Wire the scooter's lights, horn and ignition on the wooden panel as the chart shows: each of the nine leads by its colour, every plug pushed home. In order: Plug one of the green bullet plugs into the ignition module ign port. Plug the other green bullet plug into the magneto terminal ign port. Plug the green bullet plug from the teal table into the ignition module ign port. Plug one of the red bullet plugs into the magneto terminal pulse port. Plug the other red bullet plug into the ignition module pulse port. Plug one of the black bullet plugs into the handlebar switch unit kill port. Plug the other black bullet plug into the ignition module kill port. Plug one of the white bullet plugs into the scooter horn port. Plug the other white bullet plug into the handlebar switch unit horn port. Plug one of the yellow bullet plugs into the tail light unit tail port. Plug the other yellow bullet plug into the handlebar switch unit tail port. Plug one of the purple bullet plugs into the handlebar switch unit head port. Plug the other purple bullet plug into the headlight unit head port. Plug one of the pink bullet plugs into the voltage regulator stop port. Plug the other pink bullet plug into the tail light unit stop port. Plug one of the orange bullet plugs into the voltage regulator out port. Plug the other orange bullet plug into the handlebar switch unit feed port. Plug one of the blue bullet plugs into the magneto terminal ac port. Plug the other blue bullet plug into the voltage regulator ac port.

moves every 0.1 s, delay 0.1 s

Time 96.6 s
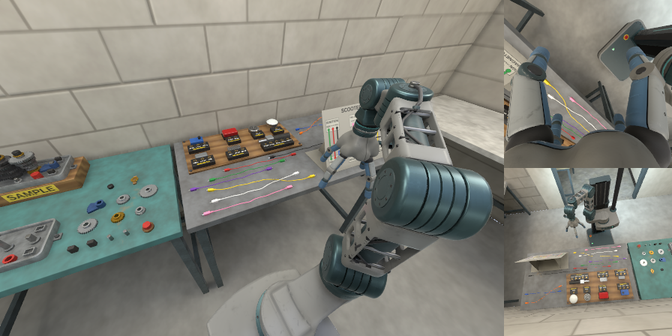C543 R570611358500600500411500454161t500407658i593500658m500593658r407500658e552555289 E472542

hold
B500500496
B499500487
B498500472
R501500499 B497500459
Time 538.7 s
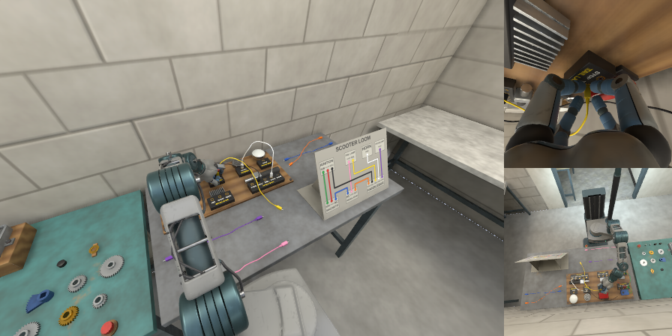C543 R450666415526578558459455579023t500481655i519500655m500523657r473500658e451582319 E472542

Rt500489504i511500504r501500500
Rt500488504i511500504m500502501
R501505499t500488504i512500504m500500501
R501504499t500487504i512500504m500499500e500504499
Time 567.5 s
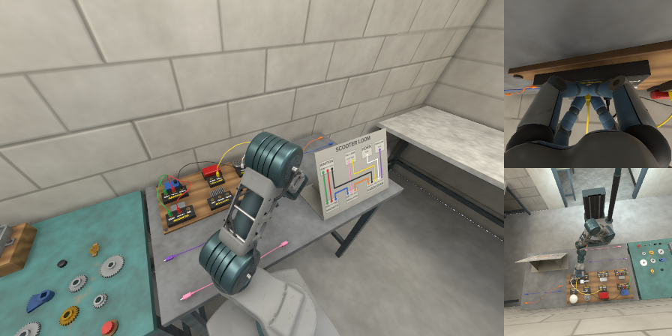C543 R512668408486566574422446533015t500488652i512500652m500521656r477500657e505567325 E472542

R499509499t500481507i517500506m500508502r496500501
Rt500478508i519500507r500500501
Rt500476508i521500508r501500500
R500510499t500475508i523500508r501500500
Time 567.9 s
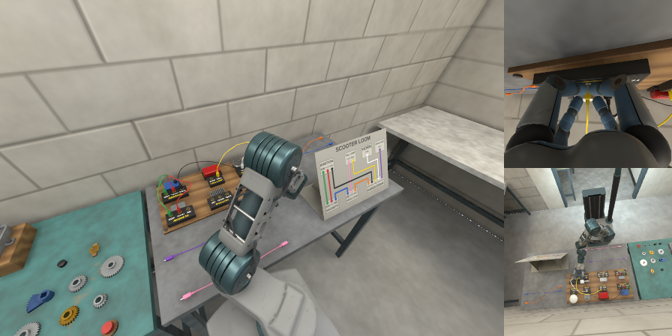C543 R512667408486566574422446533023t500485653i515500653m500526657r474500658e505567325 E472542

R500510499t500473508i524500508
R500509499t500473508i525500508m500503501
R500508498t500473508i525500508m500502501
R500507498t500473508i524500507
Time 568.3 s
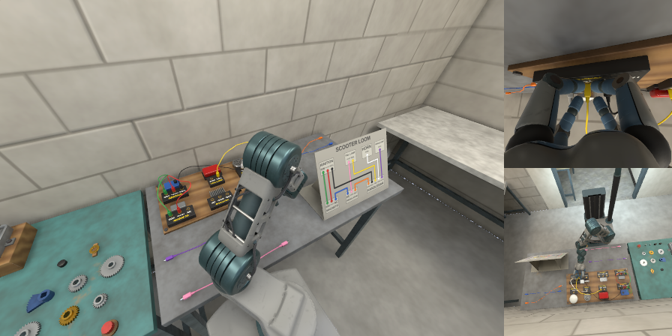C543 R511666408486566574422447533032t500477655i522500656m500528658r474500658e504566324 E472542

R501504498t500489504i508500503m500497499r503500499
R501501498t500501500i496500499m500490496r509500497
R501496496498501500500t500507497i487500495m500486494r513500495
R502487489i488500495m500490496r509500496
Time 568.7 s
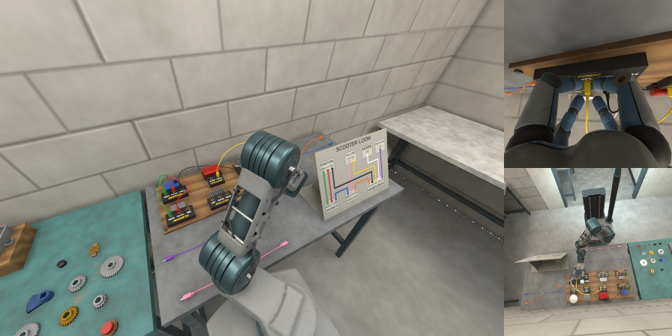C543 R512664407486567573423447534025t500476656i522500656m500521655r481500655e503565321 E472542

R503478482t500498501i504500501m500505502r493500502
R505474477r490500504
R504476479
R502486488
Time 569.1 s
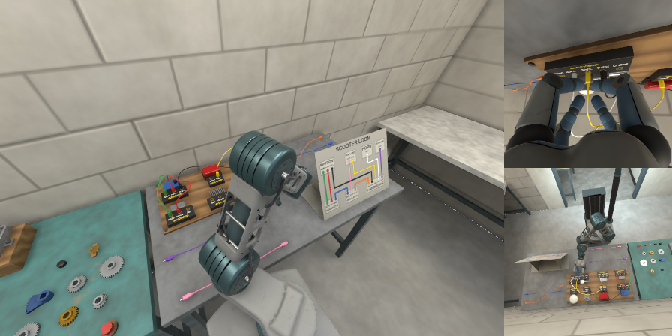C543 R513654398487567573423447535030t500475657i524500657m500524657r476500657e497559311 E472542

hold
hold
hold
R498488499497495498500t500494500i506500500m500506500r494500500
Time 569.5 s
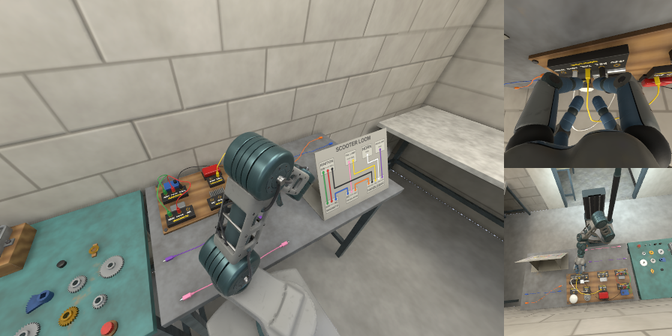C543 R513653398486567573423447535032t500475657i525500657m500525657r475500658e497559310 E472542

R495476499493490496500
R491470499490486493500
R485469499488483491500r497500500
R478469497486481490500
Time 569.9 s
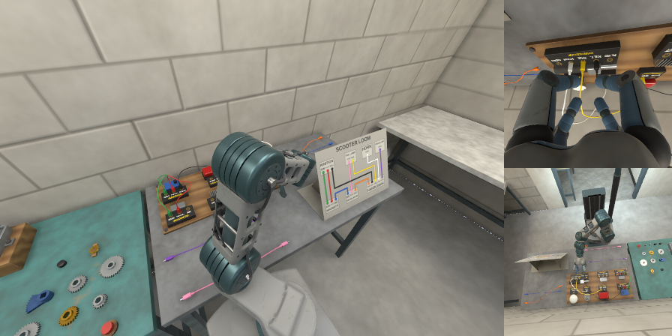C543 R509642397481578560413459525043t500469657i531500657m500531657r469500658e491557307 E472542

R472468495486481490500
R464469494486482489500
R457470493486482488500
R449471491487482487500
